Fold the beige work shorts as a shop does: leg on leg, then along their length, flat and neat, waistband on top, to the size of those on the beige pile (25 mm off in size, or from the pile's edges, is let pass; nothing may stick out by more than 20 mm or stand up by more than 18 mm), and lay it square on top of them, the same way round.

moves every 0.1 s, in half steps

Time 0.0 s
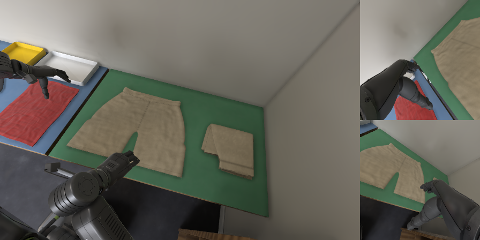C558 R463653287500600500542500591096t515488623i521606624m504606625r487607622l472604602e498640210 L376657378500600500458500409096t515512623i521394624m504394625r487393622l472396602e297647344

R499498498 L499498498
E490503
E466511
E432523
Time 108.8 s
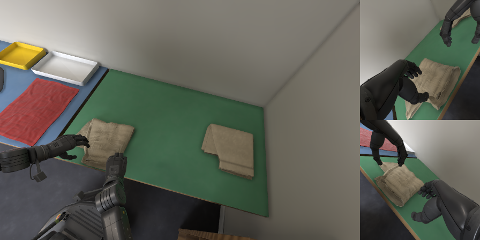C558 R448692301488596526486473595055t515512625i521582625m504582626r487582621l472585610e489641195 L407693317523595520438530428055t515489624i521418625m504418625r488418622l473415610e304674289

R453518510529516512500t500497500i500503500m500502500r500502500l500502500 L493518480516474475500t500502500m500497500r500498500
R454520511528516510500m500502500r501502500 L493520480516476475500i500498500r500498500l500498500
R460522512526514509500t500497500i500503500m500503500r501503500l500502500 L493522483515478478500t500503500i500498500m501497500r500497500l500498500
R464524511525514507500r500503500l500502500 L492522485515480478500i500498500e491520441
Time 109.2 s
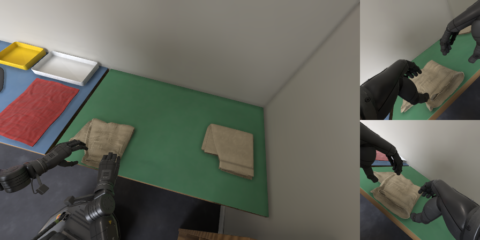C558 R439697303485588545499455589061t515509625i521585625m504585625r488585621l472588609e479657189 L406697314534588534457547423061t515491624i521415625m504415625r488415622l472412609e301681274

R470526508524512509500t500497500i500503500m500503500r500503500l500503500 L495526488515484481500t500503500i500497500m500497500r500497500l500498500
R474528507522510507500t500497500m500503500r500503500 L496526490514488482500m500498500
R483528507520506504500t500497500i500503500m500503500l500502499 L496526493512490484500t500503500i500497500m500497500r500497500l500498499
R488528505517504504500t500497500m500503500r500503500l500503499 L496526496512492487500m500499500r500498500
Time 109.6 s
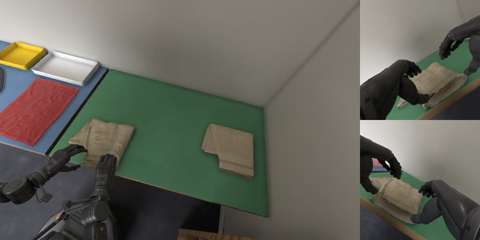C558 R434702305484580558506442581067t515506625i521588625m504588625r488589621l473588609e463670183 L406702312541579546470559425066t515494624i521412625m504412625r488412622l473412610e300684264

R496526504515504502500i500502500l500504499 L499528499510496491500t500503500i500497500m500498500r500497500l500496499
R497528503513502502500t500497500i500502500m500502500r500503500l500505498 L500528500509498492500
R499532501511502501500 L499530499509498492500t500502500i500498500m500497500r500498500l500495498
R499530501510502499500t500498500i500502500m500502500 L499530501509500495500t500502500
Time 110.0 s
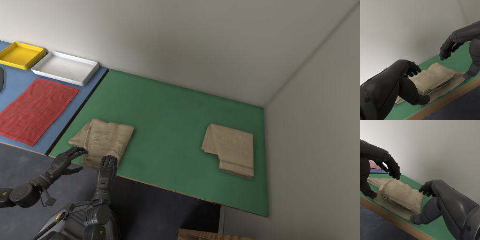C558 R434708306484574566508435575072t515503625i521590625m504590625r488592621l473593608e453676180 L406708312544573552475565429071t515496624i521410625m504410625r488409622l473410609e299685260

R499530501510502499500 L499530501509500498500i500498500r500498500l499497499
R500528503509500498500t500498500i500502500m500502500r500501500 L500528503507500499500t500502500m500499500
R500526503506500498500 L501526501507500499500m500499500l499496499
R500524503504500496500r500501500 L500524503506500500500t500502500i500499500m500498500r500499500
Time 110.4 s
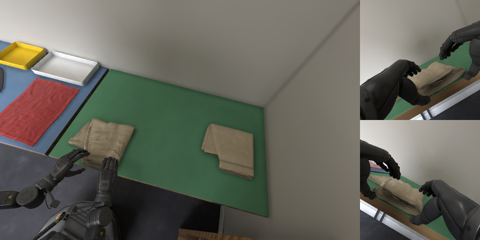C558 R434713306485570570508431572076t515501625i521592625m504592625r488592621l473593607e446679180 L406713312545570556476570432075t515498624i521408625m504408625r488408622l472407608e300685259

R499520501r500501500 L500520503504500502500
R500516500503498497500 L500516503504500502500l500499500
R500510500
hold
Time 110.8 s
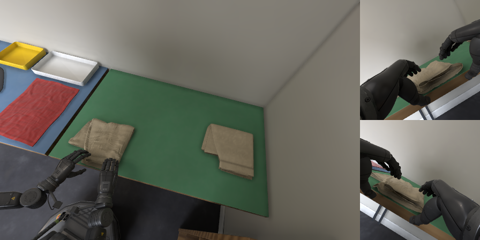C558 R434716306485569571506429570077t515501625i521592625m504592625r488593621l473593607e443681180 L406716312544569557475571434077t515499624i521408625m504407625r488407622l472406608e301685259

hold
L499500501
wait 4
R501500504 L501502504
R502500506
hold
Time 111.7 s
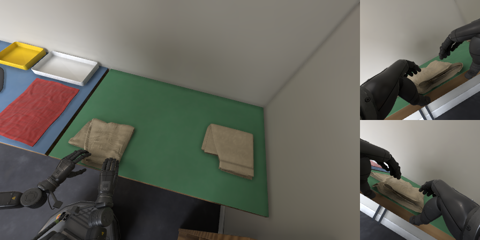C558 R434716306485569571506429570077t515501625i521592625m504592625r488593621l473593607e444681181 L406716313544569557475571434077t515499624i521408625m504407625r488407622l472407608e301685259

hold
hold
R499500501
R499504501 L499504501
R499508501 L499508501
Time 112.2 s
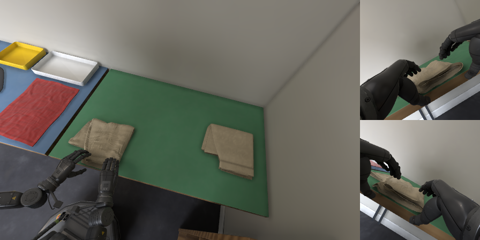C558 R434717306485569571506429570077t515501625i521592625m504592625r488593621l473593607e444681181 L406717313544569557475571434077t515499624i521408625m504407625r488407622l472407608e301685259

R499510501 L501510501
R500510500 L501510501
R500512500 L501510501
R501512501 L499512501
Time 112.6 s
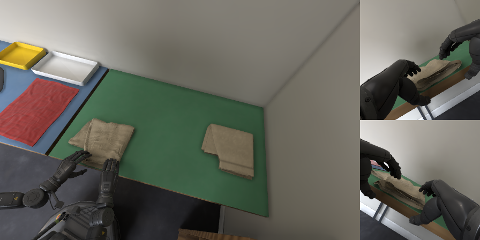C558 R434719306485569571506429570077t515501625i521592625m504592625r488593621l473593607e442681181 L406719313544569557475571434077t515499624i521408625m504407625r488407622l472407608e302685259

R500512503 L499512501
R500510503 L499512501
R499510501 L501510501
R500512500 L501510501
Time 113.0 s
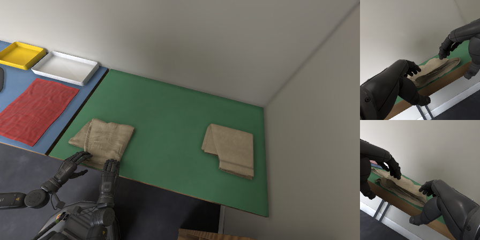C558 R434721306485569571506429570077t515501625i521592625m504592625r488593621l473593607e441682182 L406722313544569557475571434077t515499624i521408625m504407625r488407622l472407608e303685259

R500512500 L501510501
R500512500 L500512500
R499510501 L500512500
R500512500 L499512501500502500500
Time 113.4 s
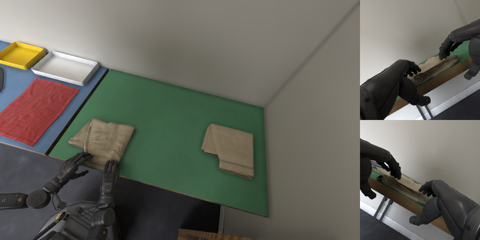C558 R434724306485569571506429570077t515501625i521592625m504592625r488593621l473593607e440682183 L406724313544569557475571434077t515499624i521408625m504407625r488407622l472407608e303685259

R501512501 L500512503
R500512503 L500512503
R499510501 L500510500
R499510501 L500510500
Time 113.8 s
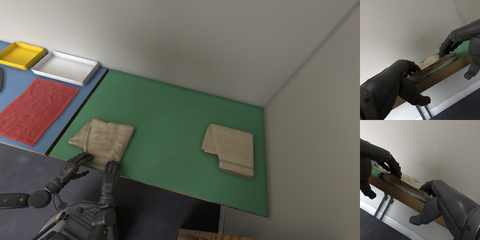C558 R434726306485569571506429570077t515501625i521592625m504592625r488593621l473593607e439683184 L406726313545569557474571434077t515499624i521408625m504407625r488407622l472407608e304685260

R500510500 L500510500
R500508500500502500500 L500508500
R500506500 L499506501
hold
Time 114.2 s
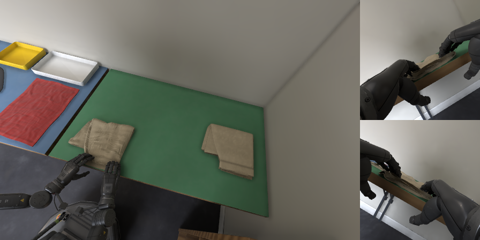C558 R434728306486569571507429570077t515501625i521593625m504594625r488594621l473593607e438683184 L406728313545569557474571434077t515499624i521407625m504407625r488407622l472407608e305685260

Rm501499500
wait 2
R500502500 L500500500m500501501
R500504500499498501500 L499502499499498501500
R500504497i499500500m500498500r500499501 L499502496
R499504493 L500502494
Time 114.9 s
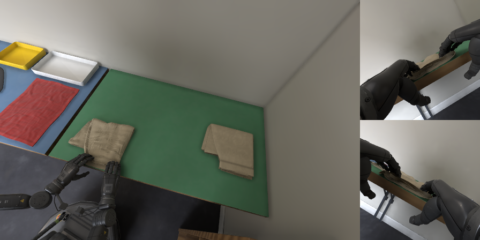C558 R434728306485569571506429570078t515501625i521593625m504594625r488594621l473593607e439683184 L406728312544569557475571434078t515499624i521407625m504406626r488407622l472407608e305686259

R496504490 L498502491m500502500
R497502487497500500500m500497500r500497500 L497502487m500503500
R497502484m499496500 L497502484
R497502481i500499500 L495502483
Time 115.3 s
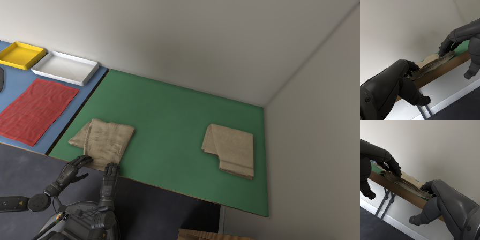C558 R434728303485569571506429571078t515501625i521594625m504594625r488594622l473593607e438683182 L405729309544569557475571434078t515499624i521407625m504406626r488407622l472407608e304686258

R497504479m500496500r500497500 L496500480m500504499
R494502476m500495500 L494500478
R494502476 L494500478
R494504478i501498501 L496502480
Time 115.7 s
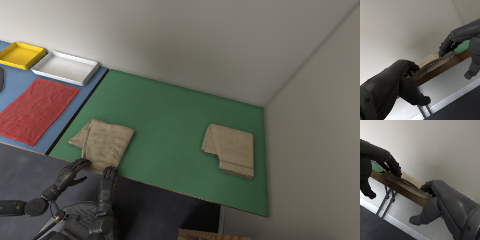C558 R433728298485569571506429571078t515501625i521593625m504594625r488594622l473593607e437682177 L404728305544569557475571434077t515499624i521407625m504407625r488407622l472407608e303686255

R495504483m500495500 L497502481m499504500
R497504487r500497500 L498502486
R498504491i500499500 L498500491
Rm500495500 L499500499
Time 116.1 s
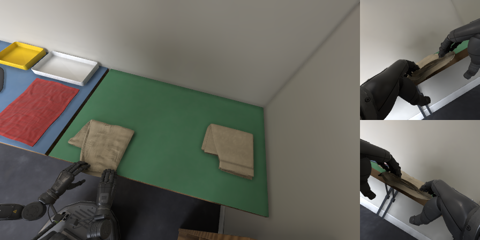C558 R432728296485569571506429570077t515501625i521593626m504594625r488593621l473593607e436681175 L404729302544569557475571434078t515499624i521407625m503406625r487407622l472407608e302686254

hold
Rm500495500 Lm500504500
Ri500499499
R500504500500500500500t500502500i500498500m500498500r500496500l500499501 L500502503501500499500t500497500i500503500m501505500r500502500l500501500
R501504501507500499500i500499500r500494500l500496502 L500502506507500496500t501492501i500504501m501503501r500506500l500504501
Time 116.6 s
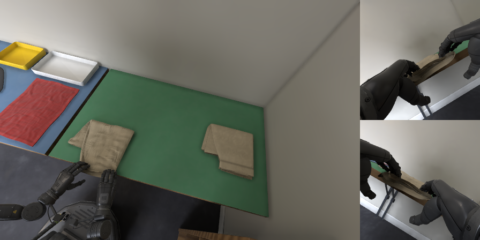C558 R432728295485568571506428570076t515502625i521592625m504593625r488593621l473593608e436681175 L404729302544568558475572435075t515498624i521408625m504407625r488408622l473409609e302686254

R503506503514502498500t501509501i500496501m500496500e467510508 L501502510513500497500t500496500i500503500m500503500r500502500l500502501
R502506506516502497500t500503500i500496500m500495500r500496500l500498501 L501502510517500495500t500496500m500501500r500505500l500501500
R501504507516500497500t500502499i500496499m500495500r500495500l500497500 L501502510517500495500t500492500i500505500m500503500
R502502509517500495500t500500499i500497499m500495500 L502502509517500495500t500498500i500504500m500505500r500504500l500501500
